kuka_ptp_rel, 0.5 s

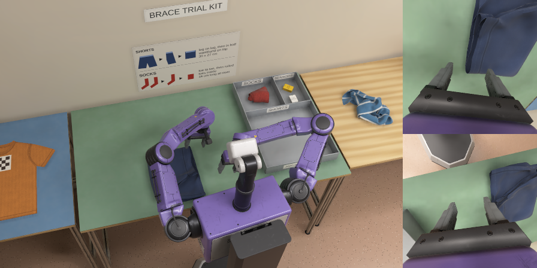R joints 126 48 66 136 89 74 -113, 340 -76 130, 3 23 -97, 13 96 24, 62. L joints 113 1 59 71 -34 -99 84, 542 11 102, 2 21 -98, 9 97 21, 75. Torso joints 674. Base. Camera -582 402 1770, 56 -21 -80, -34 -94 1

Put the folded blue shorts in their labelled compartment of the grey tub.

R: PTP_REL {A1 -3.42, A2 -14.21, A3 1.57, A4 -3.94, A5 -4.12, A6 -3.01, A7 21.35}
R: GRIP(66.3)
L: PTP_REL {A1 -0.68, A2 2.57, A3 -1.03, A4 4.21, A5 -2.80, A6 4.70, A7 -0.12}
